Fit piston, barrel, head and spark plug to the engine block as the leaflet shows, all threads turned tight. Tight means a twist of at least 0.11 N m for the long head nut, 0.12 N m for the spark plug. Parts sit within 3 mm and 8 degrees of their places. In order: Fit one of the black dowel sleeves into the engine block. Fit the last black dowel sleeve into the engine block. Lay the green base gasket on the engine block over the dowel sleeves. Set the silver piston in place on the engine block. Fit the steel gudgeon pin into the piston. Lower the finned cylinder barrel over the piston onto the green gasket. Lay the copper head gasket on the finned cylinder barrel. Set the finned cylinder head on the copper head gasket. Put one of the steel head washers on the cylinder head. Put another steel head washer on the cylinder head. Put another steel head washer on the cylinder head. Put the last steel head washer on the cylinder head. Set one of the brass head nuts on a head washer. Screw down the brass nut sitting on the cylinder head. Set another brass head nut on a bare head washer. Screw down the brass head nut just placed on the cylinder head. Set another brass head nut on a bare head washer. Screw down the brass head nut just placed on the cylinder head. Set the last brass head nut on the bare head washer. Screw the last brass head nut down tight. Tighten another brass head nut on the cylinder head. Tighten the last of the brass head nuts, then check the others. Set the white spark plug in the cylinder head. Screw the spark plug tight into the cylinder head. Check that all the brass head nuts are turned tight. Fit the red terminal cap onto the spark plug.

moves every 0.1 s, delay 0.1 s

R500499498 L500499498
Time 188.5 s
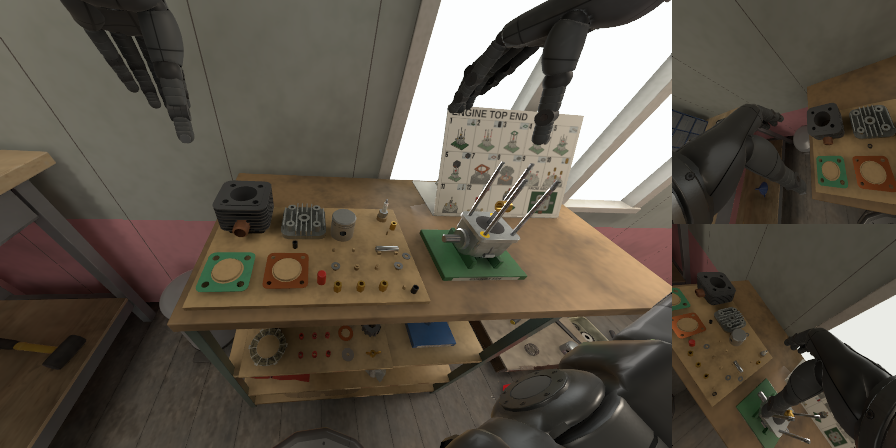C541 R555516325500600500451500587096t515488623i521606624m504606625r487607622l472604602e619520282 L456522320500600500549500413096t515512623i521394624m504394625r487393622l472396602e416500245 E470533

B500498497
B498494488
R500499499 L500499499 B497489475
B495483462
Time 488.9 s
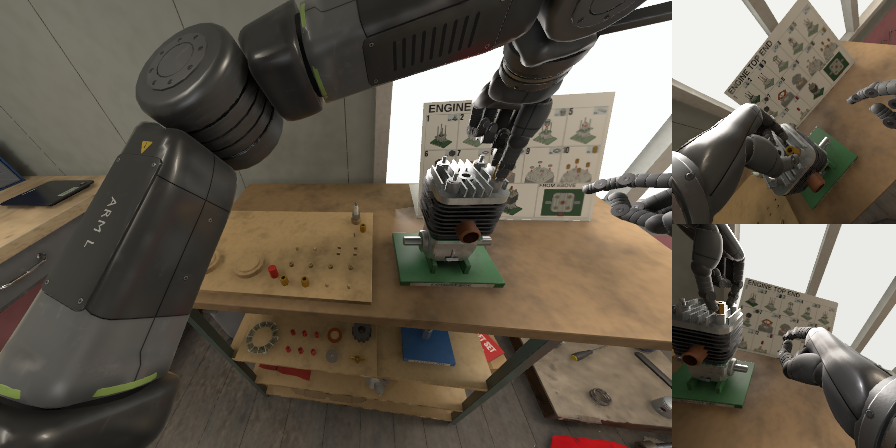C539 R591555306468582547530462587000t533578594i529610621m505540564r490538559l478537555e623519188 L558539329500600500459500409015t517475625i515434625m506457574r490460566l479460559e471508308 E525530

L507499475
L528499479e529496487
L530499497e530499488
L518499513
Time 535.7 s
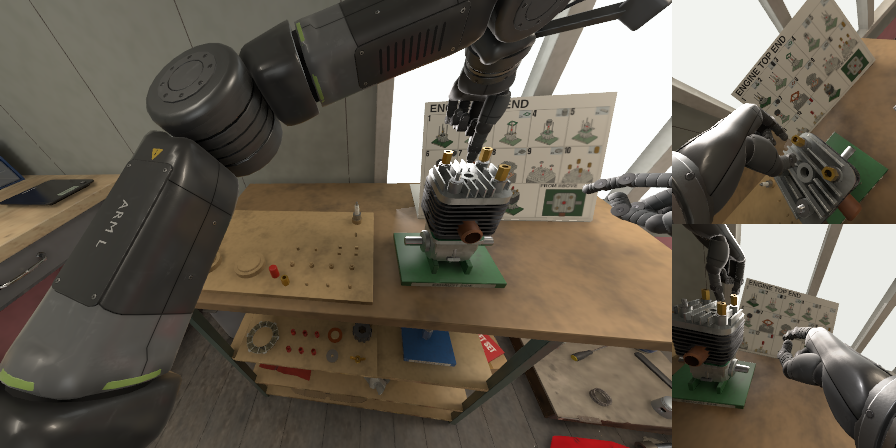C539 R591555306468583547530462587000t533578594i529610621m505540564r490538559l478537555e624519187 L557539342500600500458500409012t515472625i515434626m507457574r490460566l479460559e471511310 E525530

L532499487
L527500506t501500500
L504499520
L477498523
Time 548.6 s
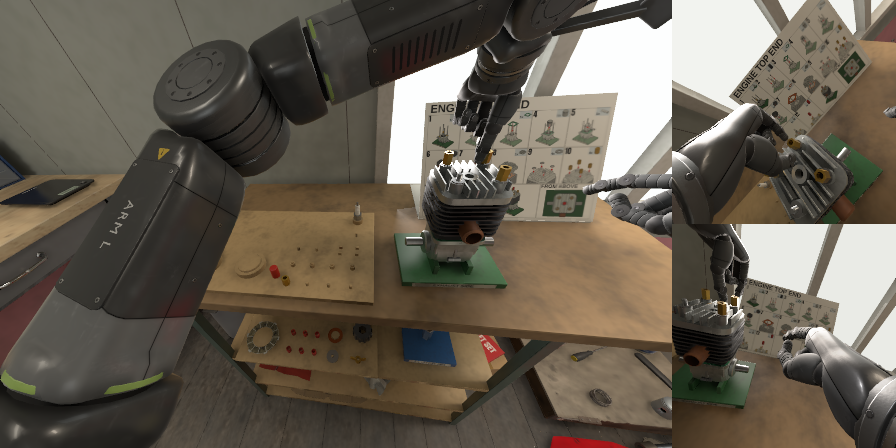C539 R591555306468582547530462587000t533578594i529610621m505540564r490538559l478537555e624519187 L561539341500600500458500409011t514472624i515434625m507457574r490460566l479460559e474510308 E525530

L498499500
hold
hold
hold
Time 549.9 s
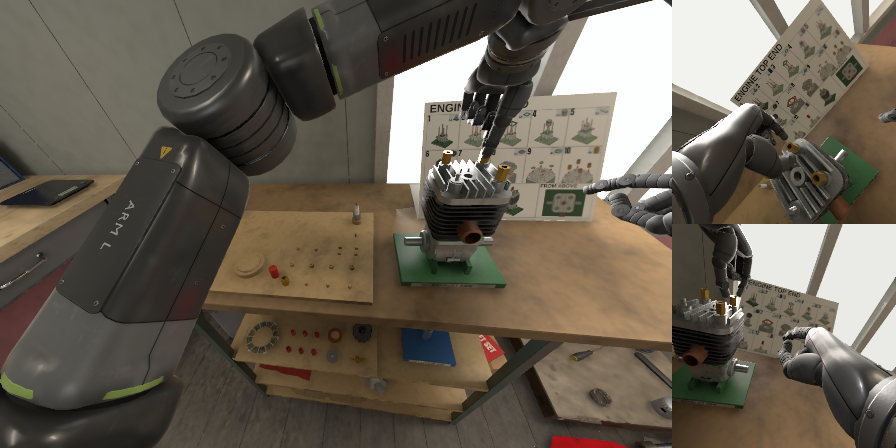C539 R591555306468582547530462587000t533578594i529610621m505540564r490538559l478537555e624519187 L561533340500600500457500410015t515474624i515432625m507457574r490460566l479460559e473508307 E525530

L452489492501513500500
L447498491501516500500e441504514
L449511491501517501500e441512513
L452521491501518501500e443519512
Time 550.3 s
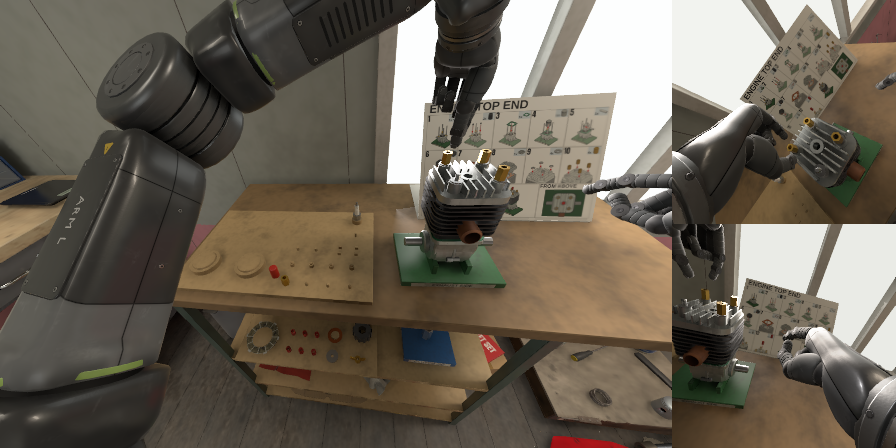C539 R591555306468582547530462587000t533578594i529610621m505540564r490538559l478537555e624519187 L545530338500600502443502418016t515475624i515432625m507457574r490460566l479460559e456508312 E525530

L454528491501518501500
L453530492500519501500
L454531492501519501500
L454531492501519501500
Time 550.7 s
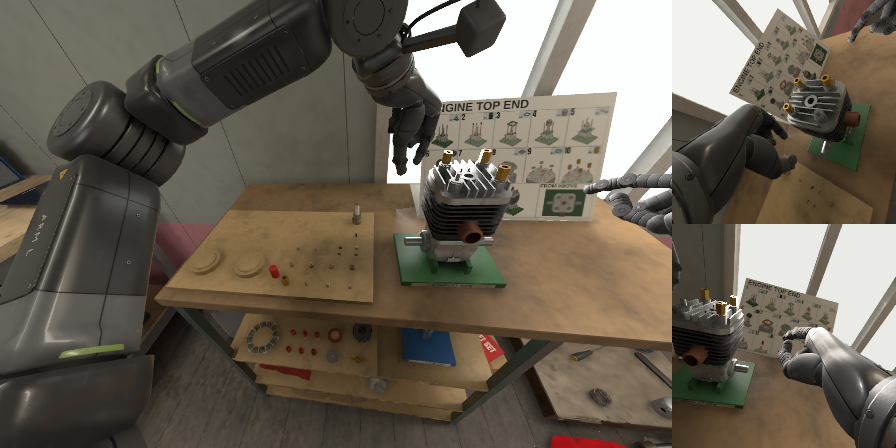C539 R591555306468582547530462587000t533578594i529610621m505540564r490538559l478537555e624519187 L527540334499600504424502435016t515475624i515432625m507457574r490460566l479460559e433518316 E525530

L455530491501518501500
L455530491501518501500e452528488
L455530491501518501500
L455530492501519501500
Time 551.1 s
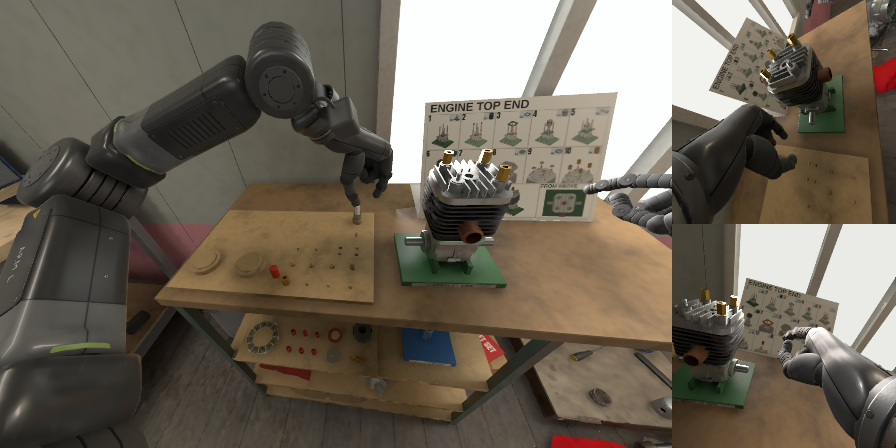C539 R592555306468582547530462587000t533578594i529610621m505540564r490538559l478537555e624519187 L509553331500600507410503456016t515475624i515432625m507457574r490460566l479460559e413531313 E525530

L455531492501519502500
L456530492501518502500
L455530492501518501500
L455530492501519501500
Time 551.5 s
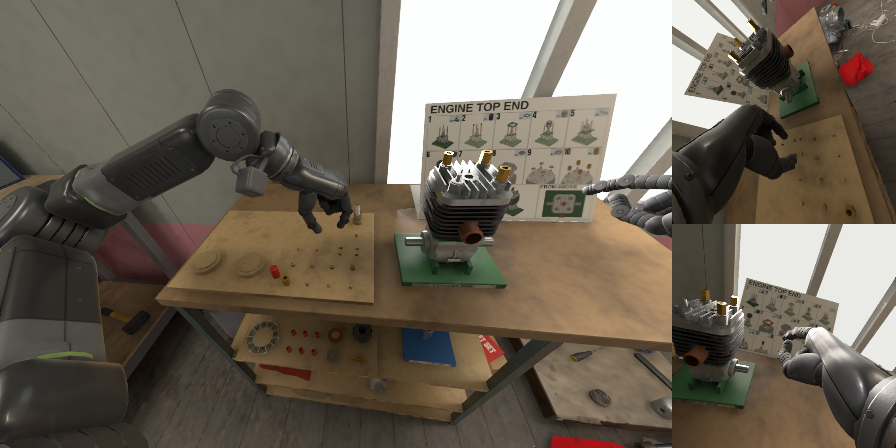C539 R592555306468582547530462587000t533578594i529610621m505540564r490538559l478537555e624519187 L491566328500600509402501480016t515475624i515432625m507457574r490460566l479460559e396542305 E525530

L457529492501518501500
L460527492501517501500
L468522493501514501500
L477516495501510501500
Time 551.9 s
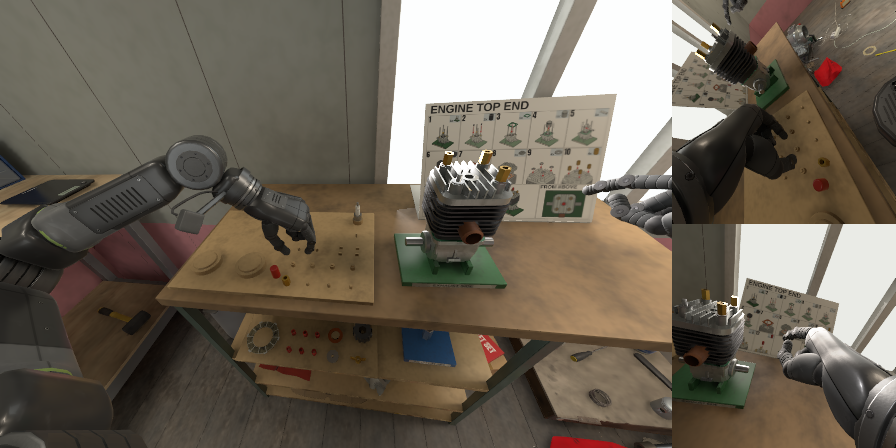C539 R592555306468582547530462587000t533578594i529610621m505540564r490538559l478537555e625519187 L474578326501599510400501505016t515475624i515432625m507457574r490460566l479460559e383549292 E525530

L488508497
L495502499500502500500
hold
hold
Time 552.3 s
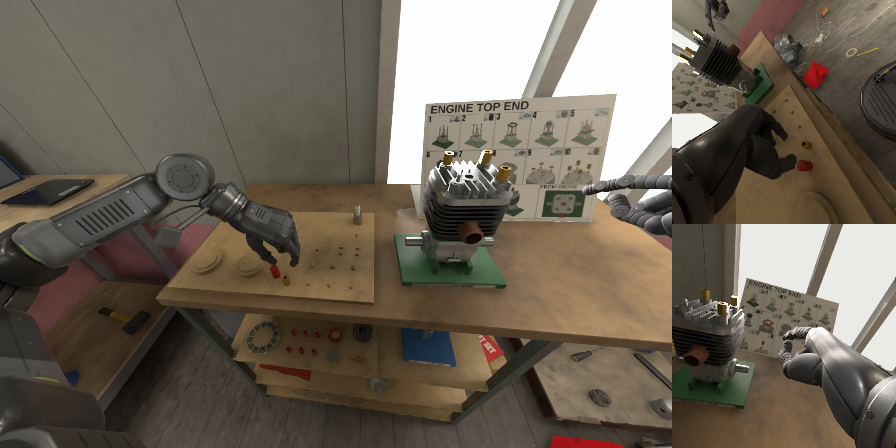C539 R592555306468582547530462587000t533578594i529610621m505540564r490538559l478537555e625519188 L468583324502599511401500514016t515475624i515432625m507457574r490460566l479460559e379551286 E525530

hold
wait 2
L501499500
hold
hold
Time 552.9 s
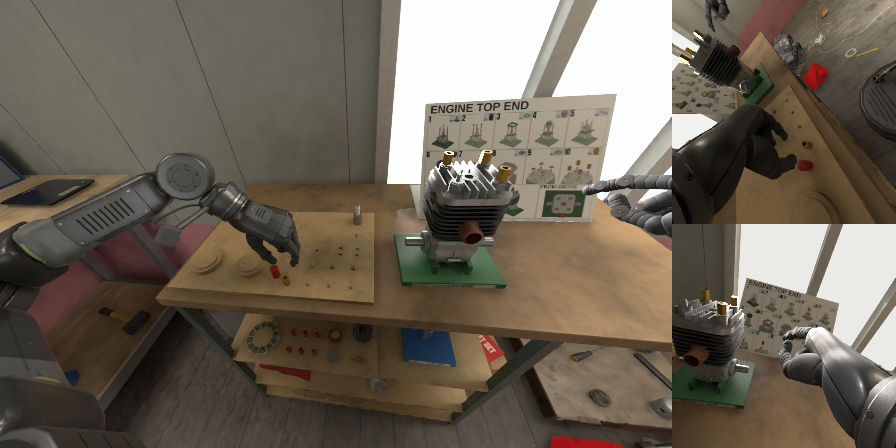C539 R592555306468582547530462587000t533578594i529610621m505540564r490538559l478537555e625519188 L468582325502599511401500514016t515475624i515432625m507457574r490460566l479460559e379551287 E525530

hold
L499506493500499500500
L499512487500498500500
L499516487
L499517491500499500500
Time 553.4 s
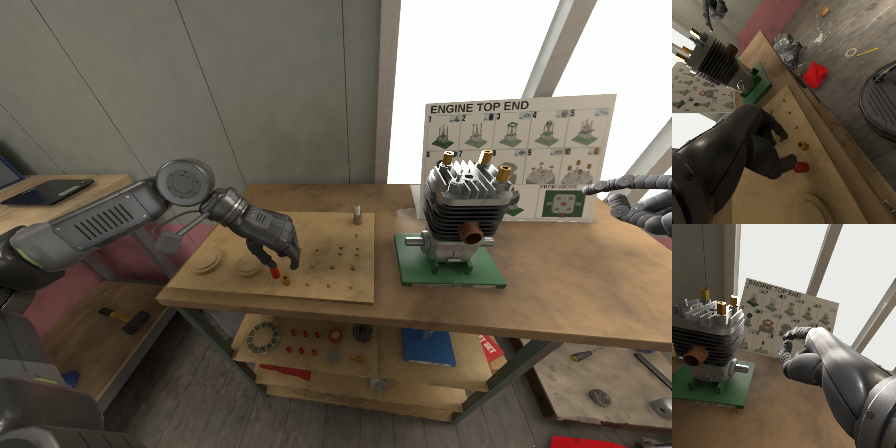C539 R592555306468582547530462587000t533578594i529610621m505540564r490538559l478537555e624519187 L468585322502599511401500513016t515475624i515432625m507457574r490460566l479460559e378551285 E525530

L499517496
L500514498
L500508499
hold
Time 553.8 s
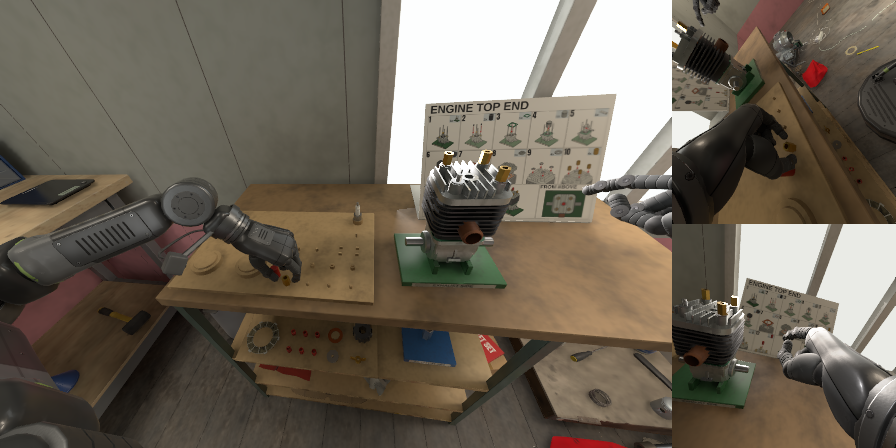C539 R592555306468582547530462587000t533578594i529610621m505540564r490538559l478537555e625519188 L467592320502599511401500512016t515475624i515432625m507457574r490460566l479460559e377552283 E525530

hold
hold
Lt500496500i500505500
hold
Lt500496500i500505500
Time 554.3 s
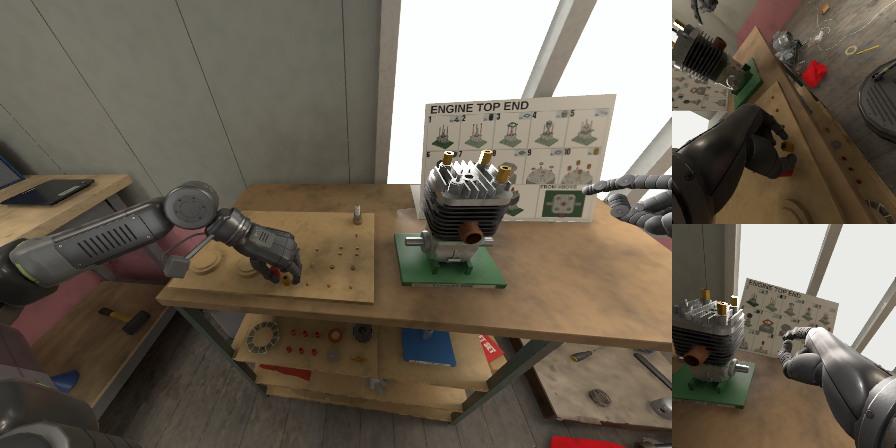C539 R592555306468582547530462587000t533578594i529610621m505540564r490538559l478537555e625519188 L467593320502599511401500512013t515473624i515434625m507457574r490460566l479460559e377552282 E525530

Lt499497500i500505500
Lt499497500i500505500
Lt500497500i501505500
Lt500497500i501505500
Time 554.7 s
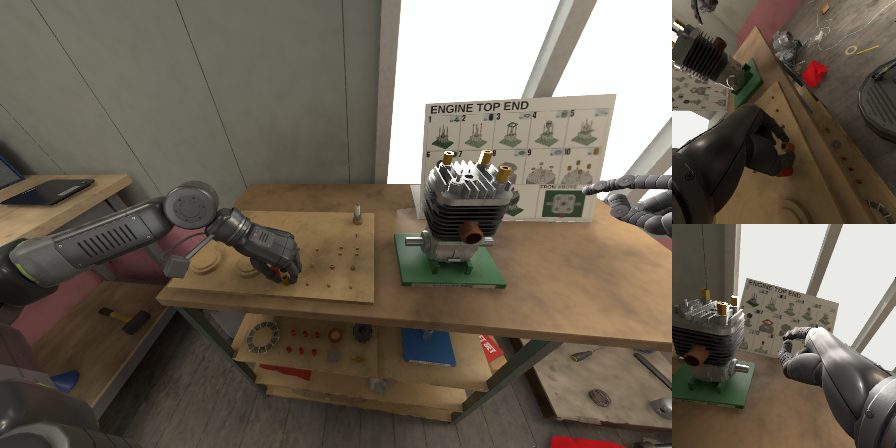C539 R592555306468582547530462587000t533578594i529610621m505540564r490538559l478537555e625519188 L467593320502599511401500512005t515468624i516440626m507457574r490460566l479460559e377552282 E525530

Lt500497501i500501500
Lt500497500
Lt501497499i501507498m500500499
Lt501492497i502513496m500500497r500500497l500500498
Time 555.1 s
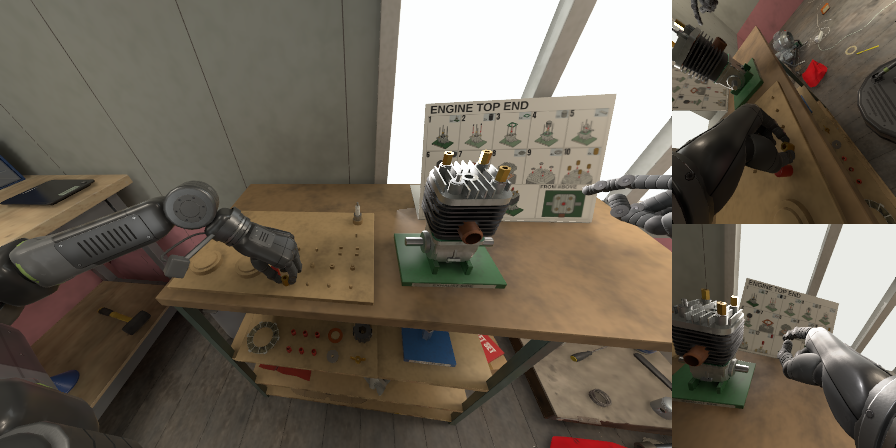C539 R592555306468582547530462587000t533578594i529610621m505540564r490538559l478537555e625519188 L467593320502599511401500512003t515467624i516441626m507457574r490460566l479460559e377552283 E525530

Lt501487496i503517494
Lm500500497r500500497l501500497
Lm500500497r500500497
Lm500500497r500500497l501499498
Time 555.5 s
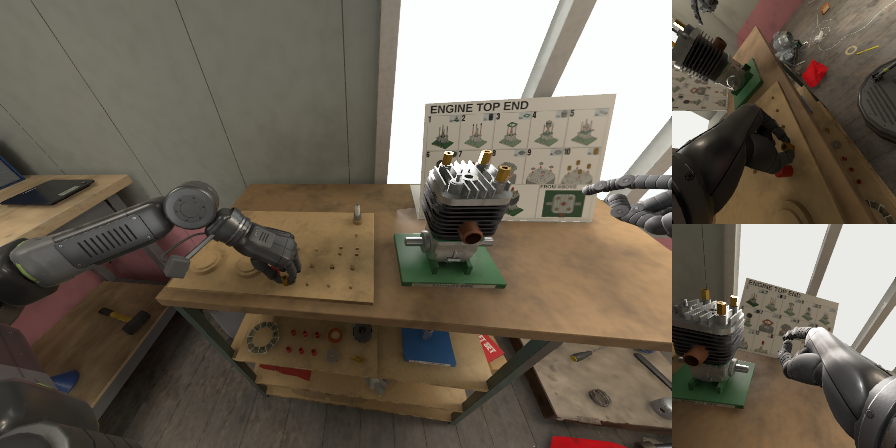C539 R592555306468582547530462587000t533578594i529610621m505540564r490538559l478537555e624519188 L467593320502599511401500512002t515466624i516443626m507456570r490460562l479460556e377552283 E525530

Lt502488496m500500497r500500497l500500498
Lm500500497r500500497l500500498
L500498500
L500489500m500500497r500499498l500499498
L501480500500499500500
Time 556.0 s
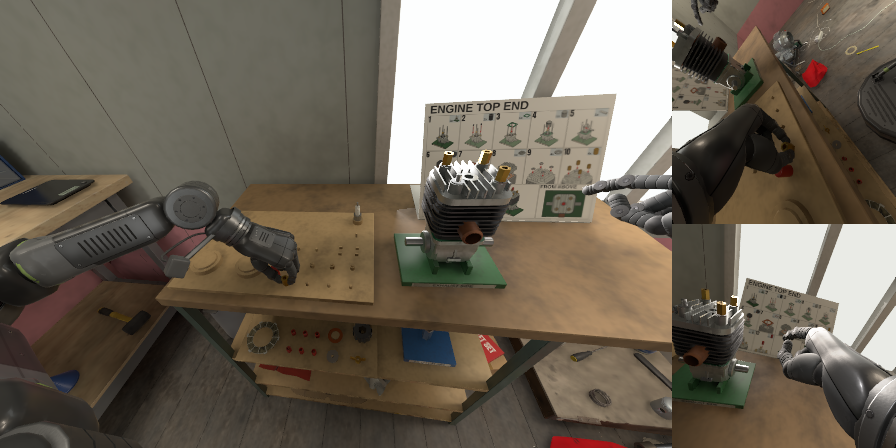C539 R592555306468582547530462587000t533578594i529610621m505540564r490538559l478537555e624519188 L468592320502599510401500512002t515466624i516443626m507456566r490460559l479460553e377552283 E525530

L506475500500495500500
L513476500500490500500i502514495m500499498r500499499l500499499
L522476500500485500500
L527476501500480500500
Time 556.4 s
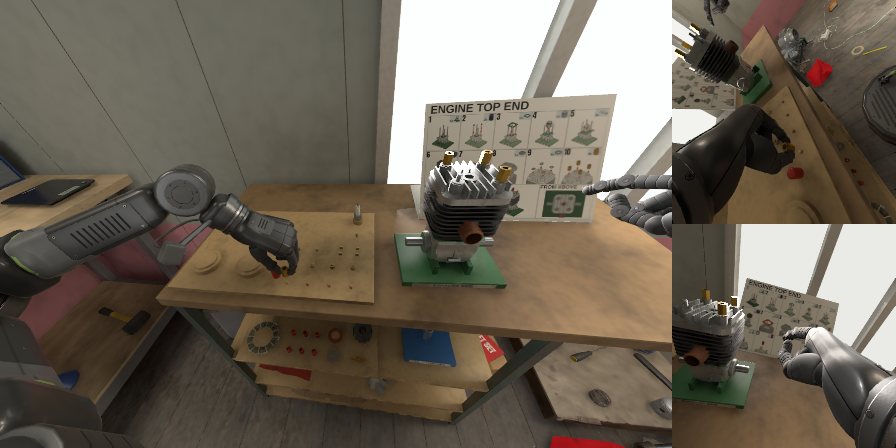C539 R592555306468582547530462587000t533578594i529610621m505540564r490538559l478537555e625519188 L470584321501599511400500506002t515467624i516443626m507456564r490459557l478459552e379551285 E525530

L530474502500478500500t502487496r499499499e518488527
L530474502500478500500
L530472502500477500500
L531473502500477500500
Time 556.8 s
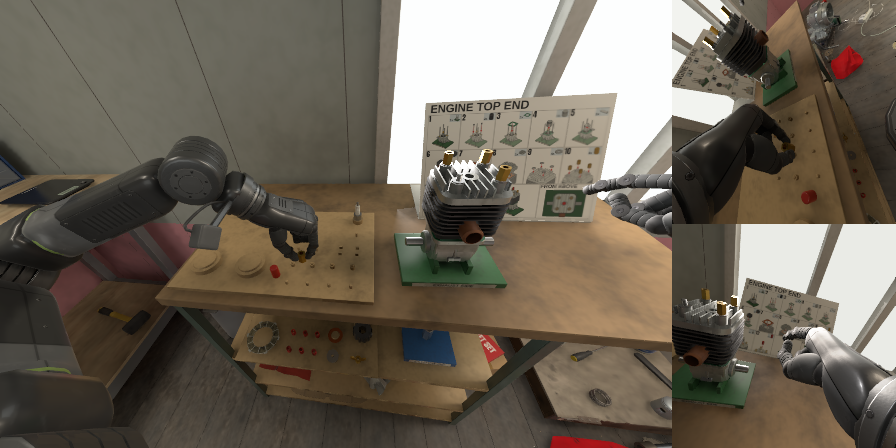C539 R592555306468582547530462587000t533578594i529610621m505540564r490538559l478537555e624519187 L481574321498599510403500477003t515467624i516443626m507455563r490458556l478458551e386547295 E525530

L531473502501477500500
L531473502500477500500
L530473502500476500500
L530473502500477499500e542469519
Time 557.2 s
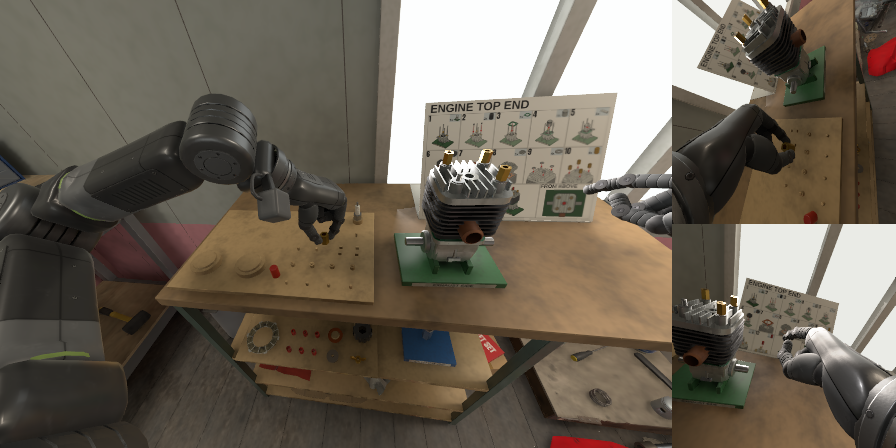C539 R592555306468582547530462587000t533578594i529610621m505540564r490538559l478537555e624519187 L495562323494599509417500445003t515467624i516443626m507455563r490458556l478458551e404535309 E525530

L530473501501477499500e544467515
L529473501501477500500e546466511
L530473502500477500500
L530473503500477500500
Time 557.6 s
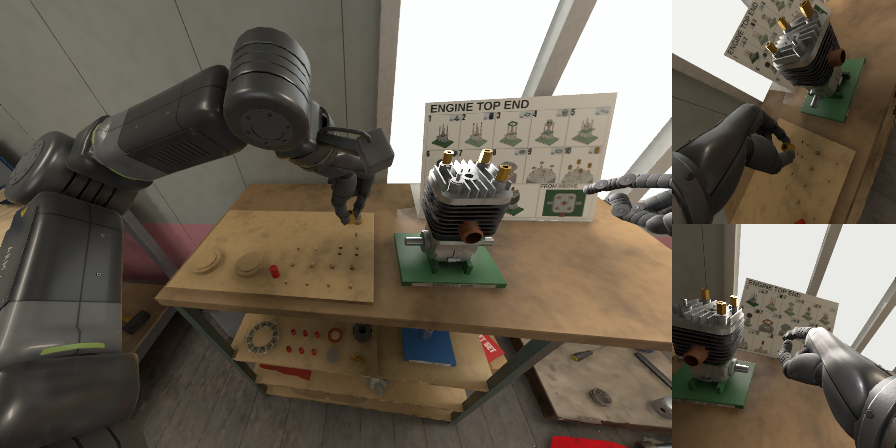C539 R592555306468582547530462587000t533578594i529610621m505540564r490538559l478537555e624519187 L505553323492599507435500424003t515467624i516443626m507455563r490458556l478458551e417525314 E525530

L530473502500477500500
L529473502500477500500e548469494
L530473501500477500500e546464486
L530474502501478500500e544460478
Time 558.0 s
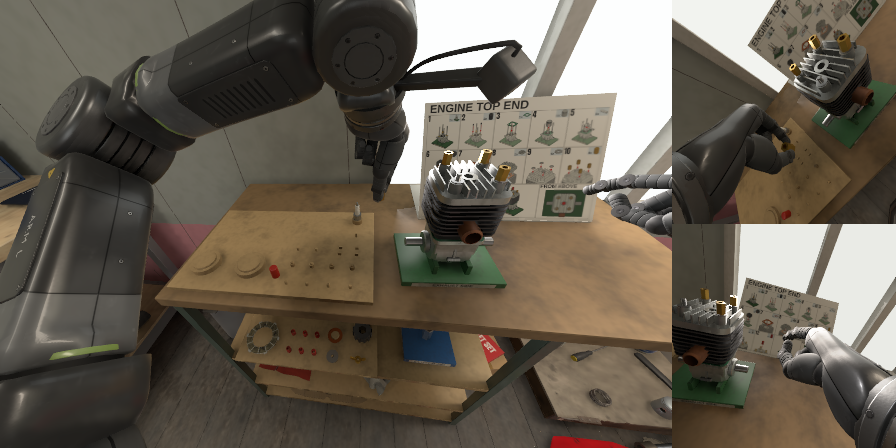C539 R591555306468582547530462587000t533578594i529610621m505540564r490538559l478537555e624519187 L519541325490599503467500406003t515467624i516443626m507455563r490458556l478458551e441509312 E525530

L533478502501478500500e547462473
L536483503501477499500e552468471
L539490504500478499500e557482476
L540494504501481500500e558495480
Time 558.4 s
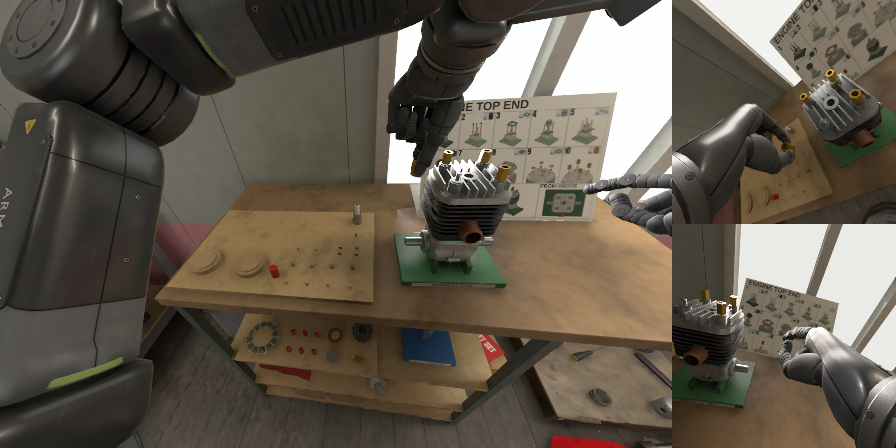C539 R591555306468582547530462587000t533578594i529610621m505540564r490538559l478537555e624519187 L533534326489599500498500400003t515467624i516443626m507455563r490458556l478458551e462497302 E525530

L533498503500485500500e550503486
L523500502500489499500e536504489
L510498501501494499500e518502494
hold
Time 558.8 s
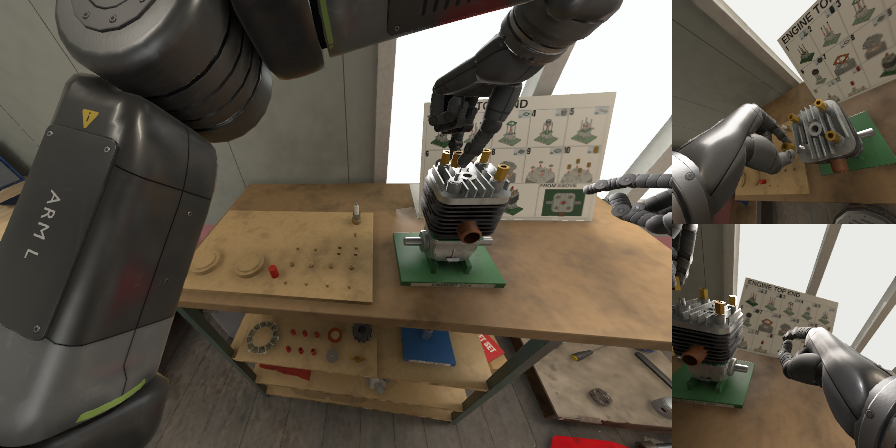C539 R591555306468582547530462587000t533578594i529610621m505540564r490538559l478537555e623519187 L545533327489599498516500401003t515467624i516443626m507455563r490458556l478458551e475497297 E525530

hold
hold
hold
hold
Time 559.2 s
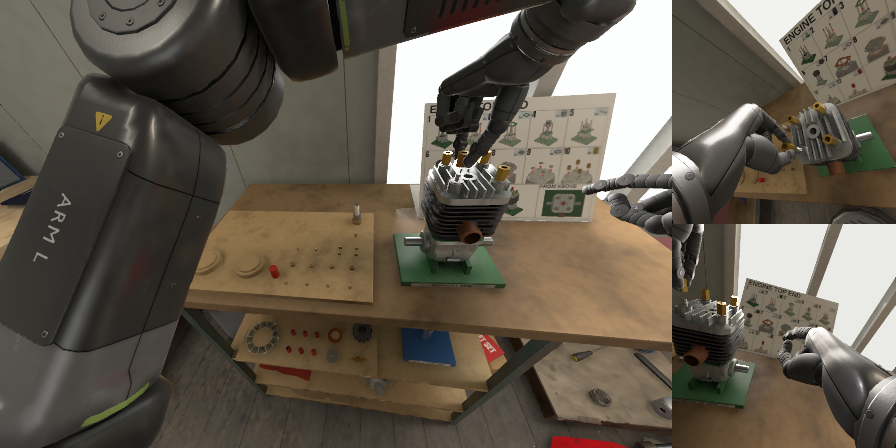C539 R591555306468582547530462587000t533578594i529610621m505540564r490538559l478537555e624519187 L546533327490599499518501402003t515467624i516443626m507455563r490458556l478458551e477498297 E525530

hold
hold
L497499500
hold
hold
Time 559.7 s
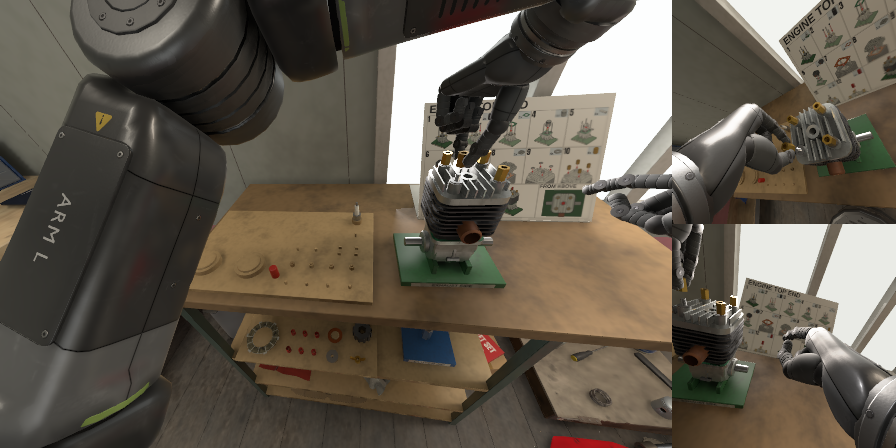C539 R591555306468582547530462587000t533578594i529610621m505540564r490538559l478537555e624519187 L546533327490599499518501402003t515467624i516443626m507455563r490458556l478458551e476498297 E525530

hold
L499503499
L499507498
L499509499t502486495i502513495r500499499
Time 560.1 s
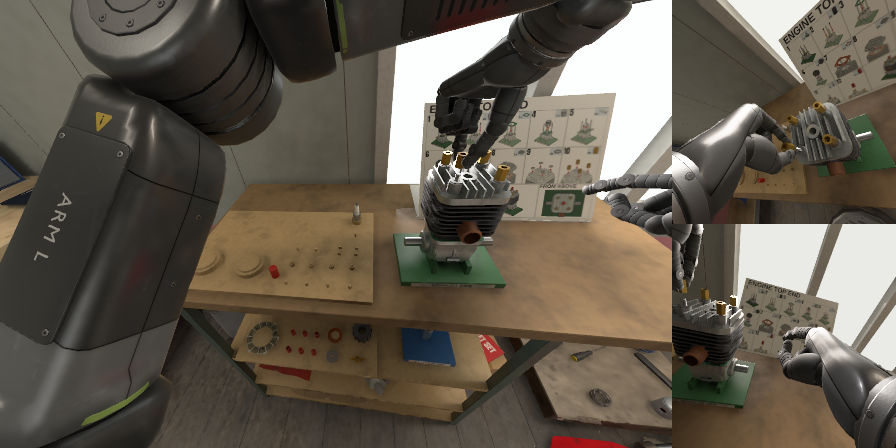C539 R591555306468582547530462587000t533578594i529610621m505540564r490538559l478537555e624519187 L546534327490599499518501402003t515467624i516443626m507455563r490458556l478458551e476498297 E525530

L499507499
L499506500
L498505499
L498504499
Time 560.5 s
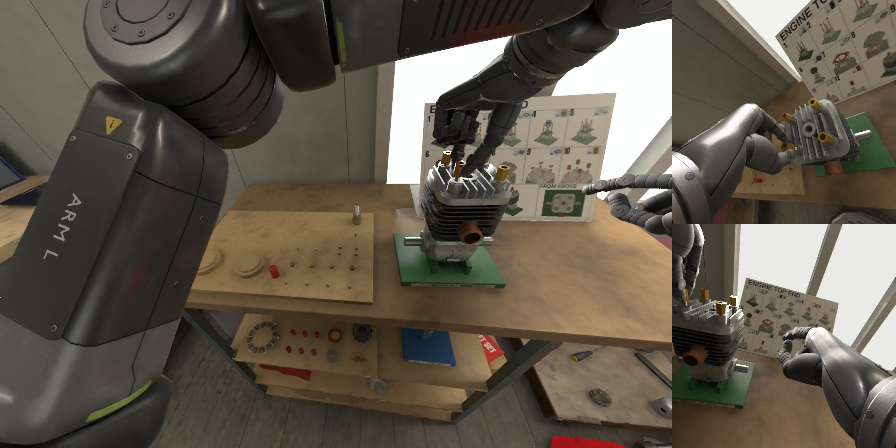C539 R591555306468582547530462587000t533578594i529610621m505540564r490538559l478537555e624519187 L546538327490599499518501402002t515466624i517443626m507455563r490457556l478458551e476499299 E525530

hold
hold
L498500500499504500500
L499500500499509500500
L498499499500515500500
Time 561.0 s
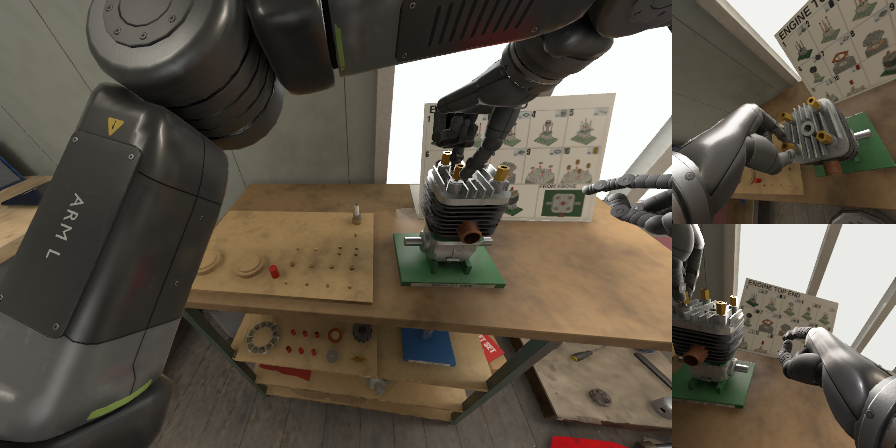C539 R591555306468582547530462587000t533578594i529610621m505540564r490538559l478537555e624519188 L546538327490599499516501401003t516467624i517443626m507455563r490457556l478458551e475500299 E525530

L498500499500519500500
L498500499500523500500e480501508
L499500499500526500500
L498499499500524500500
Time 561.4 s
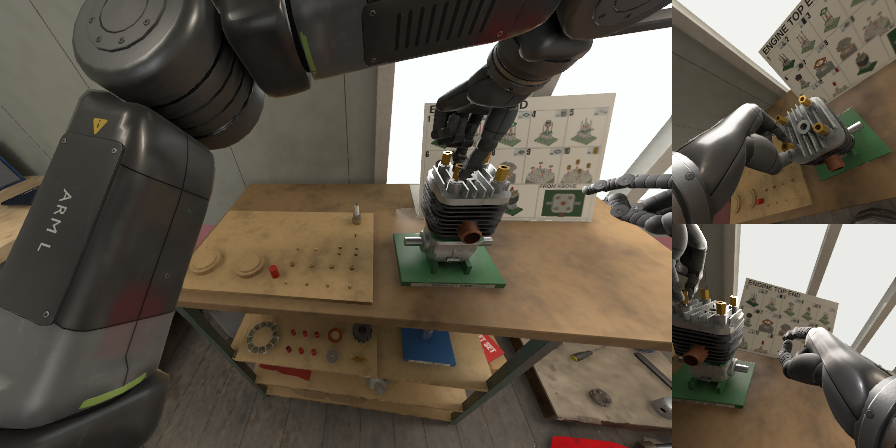C539 R591555306468582547530462587000t533578594i529610621m505540564r490538559l478537555e624519187 L546538327489599501491500400003t517467624i517443625m507455563r490457556l478458551e469500302 E525530

L498499499500521499500
L498500499500515499500
L498500499500511500500t499486496
hold
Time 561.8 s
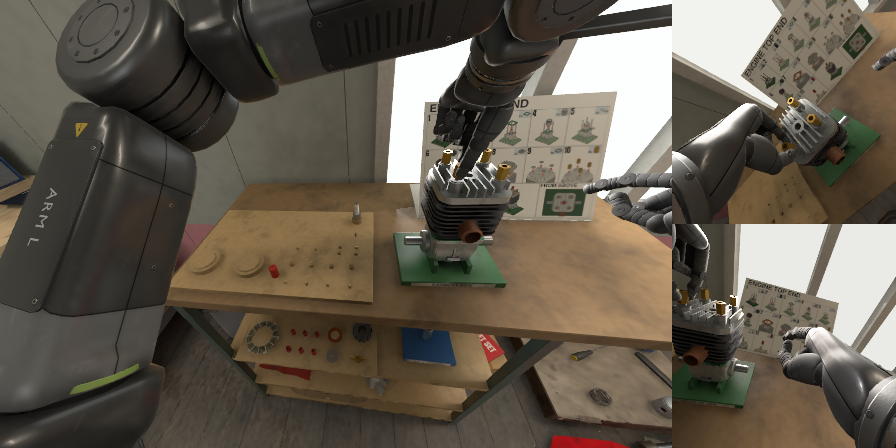C539 R591555306468582547530462587000t533578594i529610621m505540564r490538559l478537555e624519187 L546538327491599505461501408002t517467624i517443626m507455563r490457556l478458551e462502306 E525530

hold
hold
Lt500493498i501507498
Lt501500500i500501500
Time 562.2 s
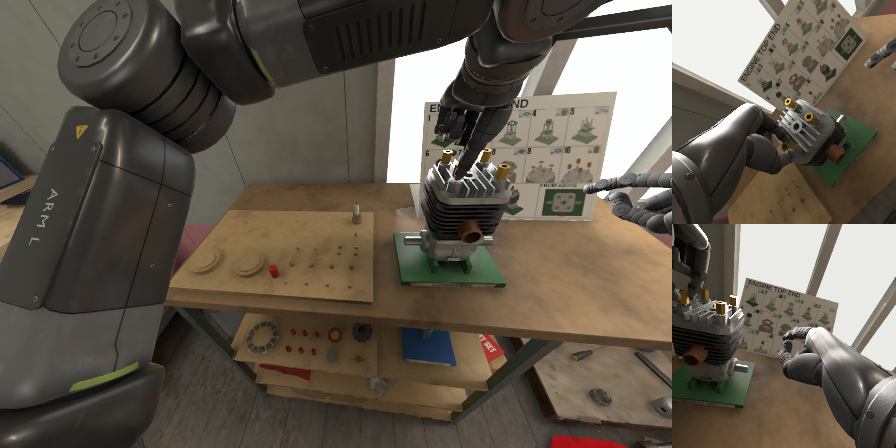C539 R591555306468582547530462587000t533578594i529610621m505540564r490538559l478537555e624519187 L546538327490599505459501409003t516467624i517442626m507455563r490457556l478458551e461502306 E525530

Lt500501500i500499500
Lt500502500i500499500
Lt500502500i500498500
Lt500503500i500498500
L499498499t499504500i499493499m500500502r500501504l501502502
Lt499503500i499494499m500501507l500501503
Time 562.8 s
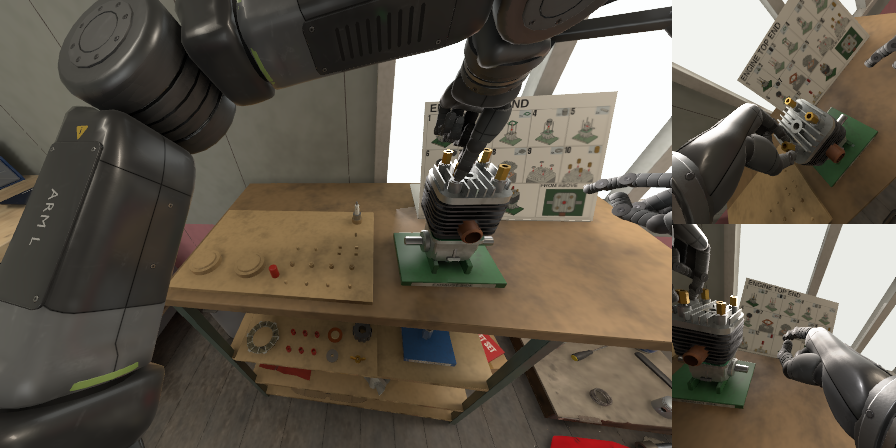C539 R591555306468582547530462587000t533578594i529610621m505540564r490538559l478537555e624519187 L546538327490599505459500409007t516470624i517440626m507455563r490457556l478458551e461502306 E525530

Lt499501500i499496500m500500505r500502507l500502506
L499499499500501500500m500500503
Lm499501504r500500503l500500503
Lm499501505r500500502l501500502
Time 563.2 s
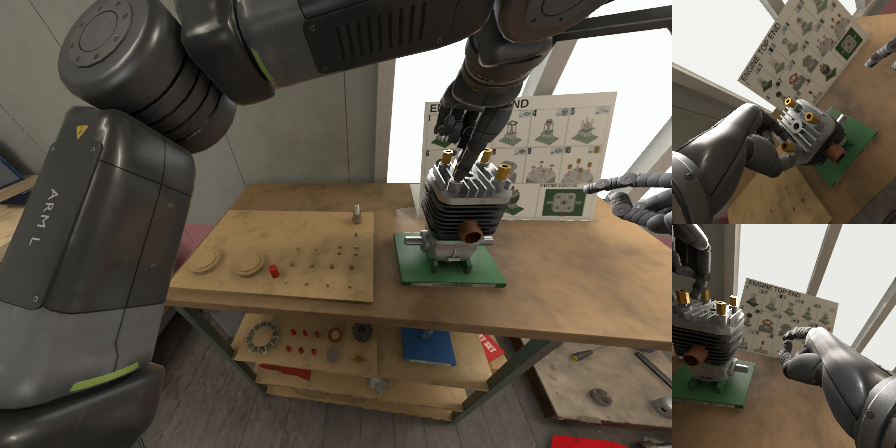C539 R591555306468582547530462587000t533578594i529610621m505540564r490538559l478537555e624519187 L546538327490599505459500409013t515473624i515434626m507456569r490460563l478461557e461502306 E525530

L498499500499500498500r500500502
L497499500498500495500
L496500500497500493500m500499501r500500501l500500501
L496500499497500493500e488502504
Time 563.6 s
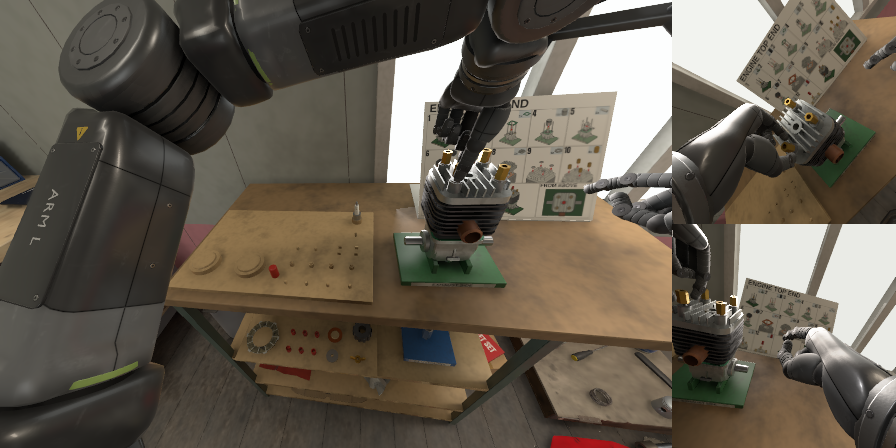C539 R591555306468582547530462587000t533578594i529610621m505540564r490538559l478537555e624519187 L546538327494600503458500409012t515473624i515434626m506457573r490459565l479461559e458503308 E525530

L494500501497500495500m500500501
L489499503
L486500502
L485499496
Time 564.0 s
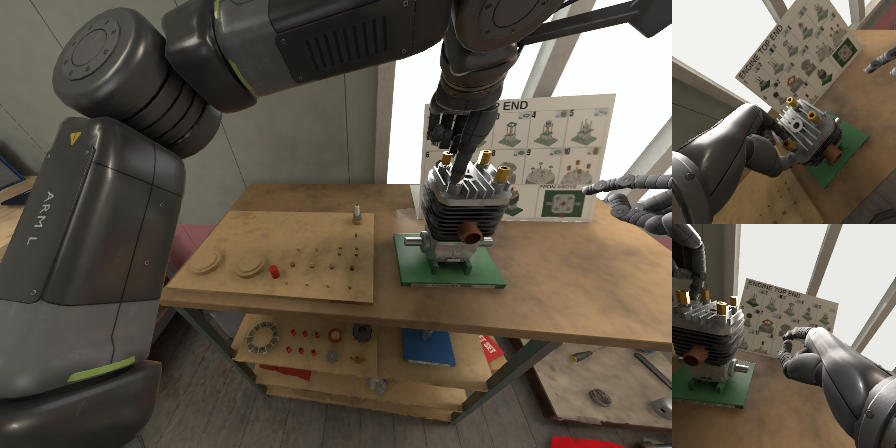C539 R591555306468582547530462587000t533578594i529610621m505540564r490538559l478537555e624519187 L544539327500600500458500409012t515473624i515434626m506457574r490459566l478461559e454504309 E525530

L497498489
L518498483
L529499490
L527500505
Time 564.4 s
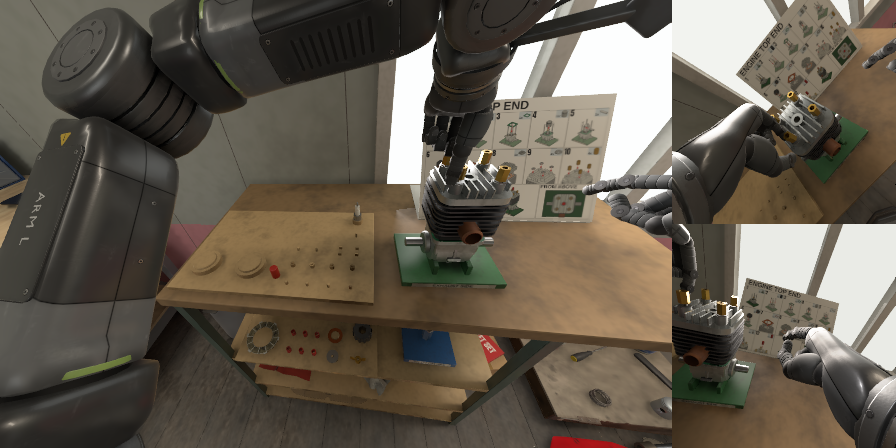C539 R592555306468582547530462587000t533578594i529610621m505540564r490538559l478537555e624519187 L544539324500600500458500409013t515472624i515431626m506457574r490459566l478461559e455504308 E525530

L505499519i500504499e505503501
L478499523i500501499
L466498512
L470499494
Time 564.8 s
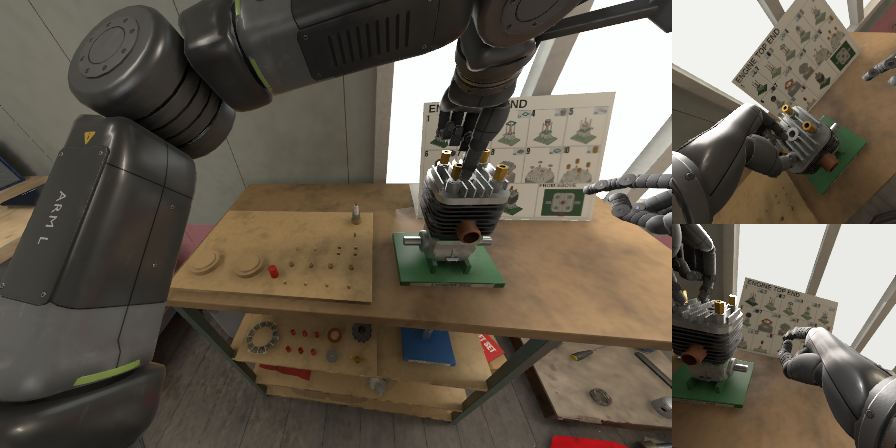C539 R591555306468582547530462587000t533578594i529610621m505540564r490538559l478537555e623519187 L547539329500600500458499409013t519474625i515435625m506457574r490459566l478461559e457504309 E525530

L492499480t497496499
L519499475t499499500
L532499487
L528499505i500502500e526500496
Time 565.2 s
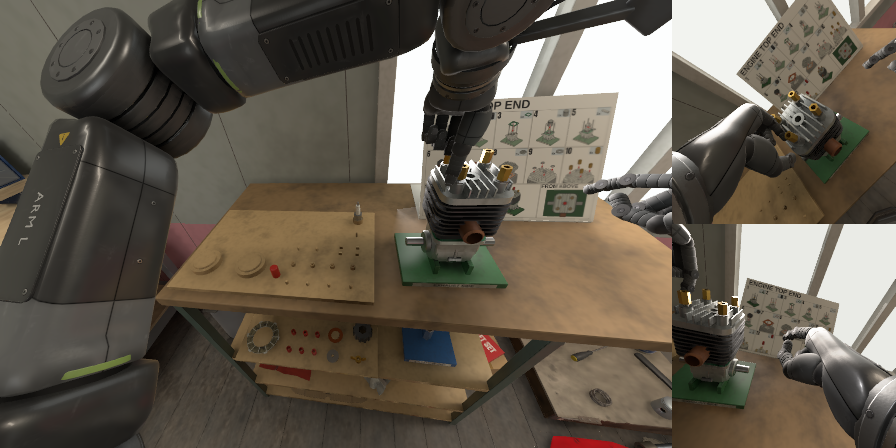C539 R592555306468583547530462587000t533578594i529610621m505540564r490538559l478537555e625519187 L544539324500600500458500409013t515472624i515432625m506457574r490459566l478461559e456504308 E525530

L505499519e505502501
L478499523
L465499512i500501500
L469499494
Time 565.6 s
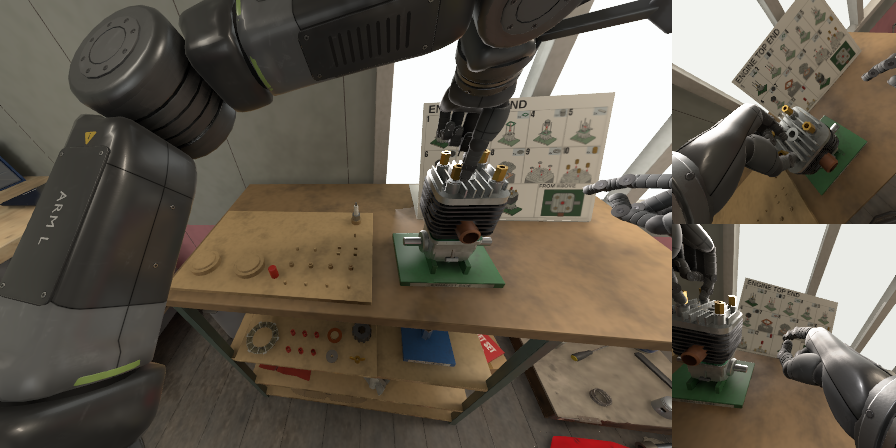C539 R591555306468582547530462587000t533578594i529610621m505540564r490538559l478537555e623519188 L546539330500600500458500409016t519476625i515434625m506457574r490459566l478461559e454505310 E525530

L492499480t497496499
L520499476t500499500
L532499487
L527499505e525500496
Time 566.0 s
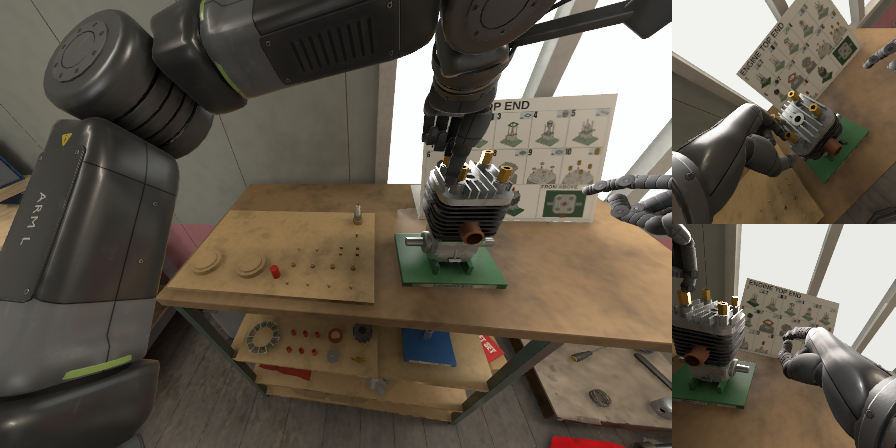C539 R592555306468583547530462587000t533578594i529610621m505540564r490538559l478537555e625519187 L544539324500600500458500409013t515472624i514432626m506457574r490459566l478461559e456504309 E525530

L505499519e504503501
L478499523e480504506
L465499512
L469499494
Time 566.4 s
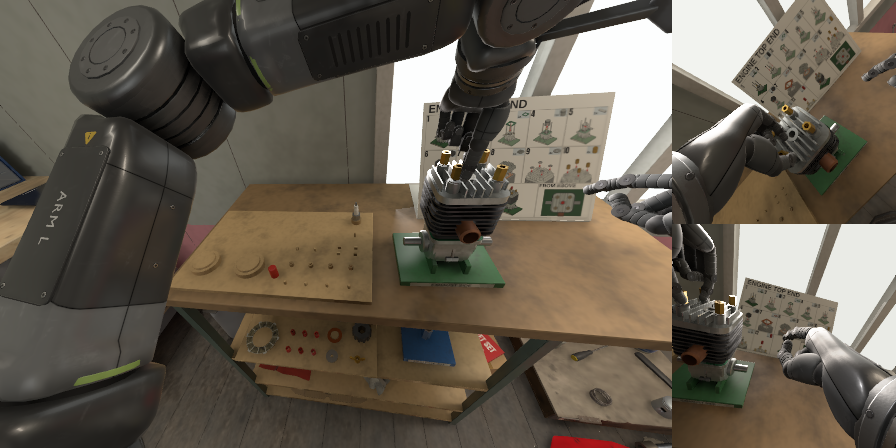C539 R591555306468582547530462587000t533578594i529610621m505540564r490538559l478537555e623519187 L547539329500600500458500409013t519474625i515434625m506457574r490459566l478461559e457504309 E525530

L492499480t496496499
L520498475t499499500
L532499487
L527500505
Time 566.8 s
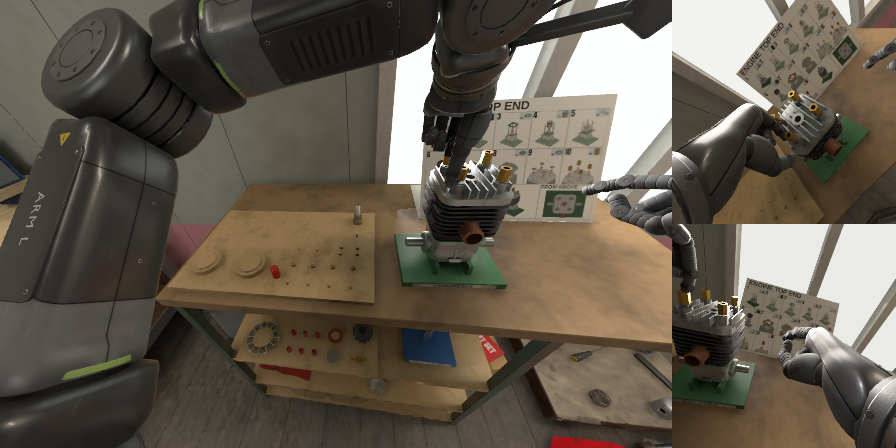C539 R592555306468583547530462587000t533578594i529610621m505540564r490538559l478537555e625519187 L544539324500600500458500409013t514472625i514432626m506457574r490459566l478461559e456504308 E525530

L504499520
L478499524e480503505
L466499512e469500504
L469499493t496498499
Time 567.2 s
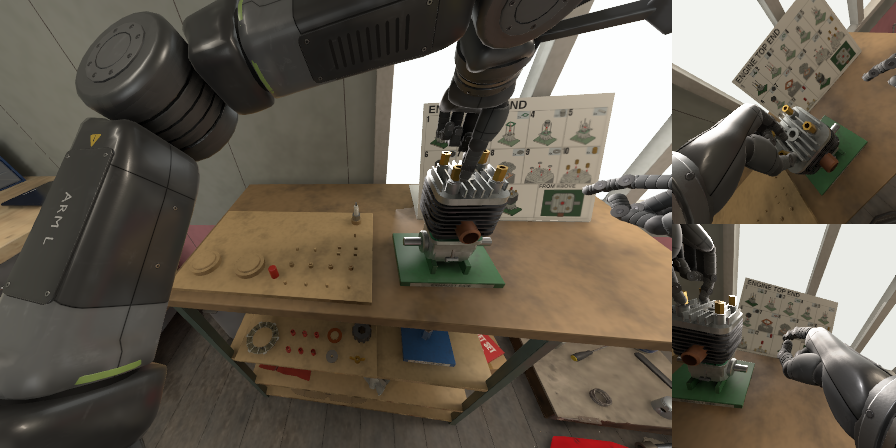C539 R591555306468582547530462587000t533578594i529610621m505540564r490538559l478537555e623519188 L546539330500600500458500409016t520477626i515434625m506457574r490459566l478461559e454504309 E525530

L492499480t497496499
L520499476
L532499487
L527499505
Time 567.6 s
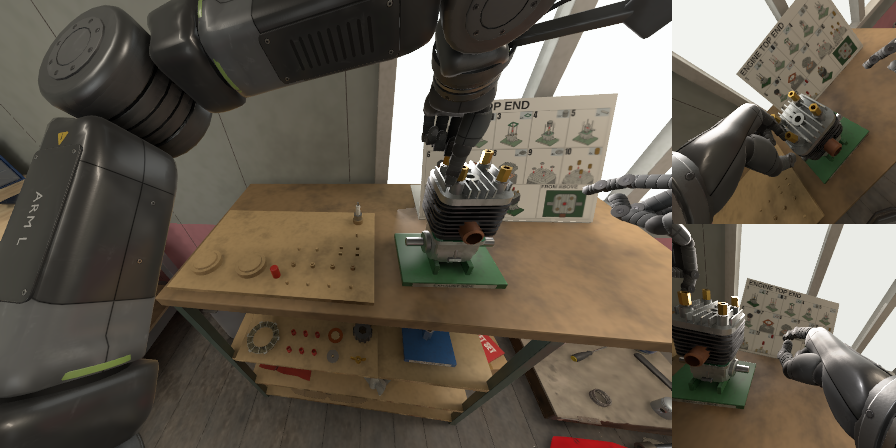C539 R592555306468582547530462587000t533578594i529610621m505540564r490538559l478537555e624519187 L546539324500600500458500409014t515472624i514430626m506457574r490459566l478461559e459503308 E525530

L504499519
L477499523e480504506
L465499512
L469499494
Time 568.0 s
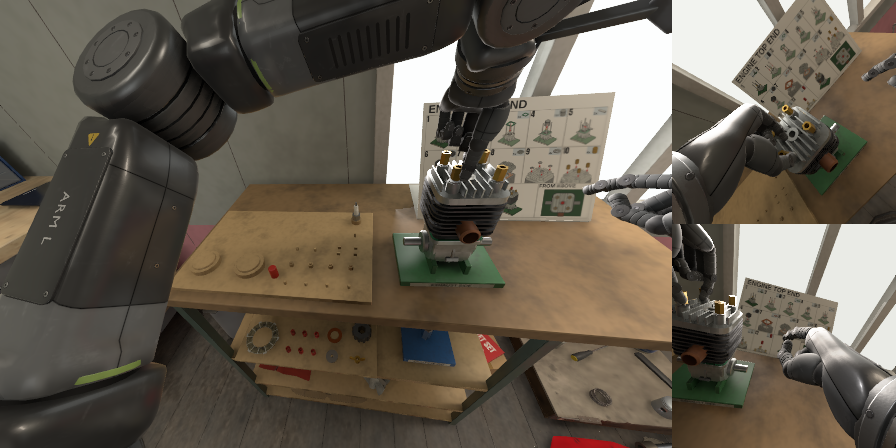C539 R591555306468582547530462587000t533578594i529610621m505540564r490538559l478537555e623519187 L547539329500600500458500409013t519473625i515434625m506457574r490459566l478461559e457505309 E525530

L493499480
L520498476
L532499487
L527499505
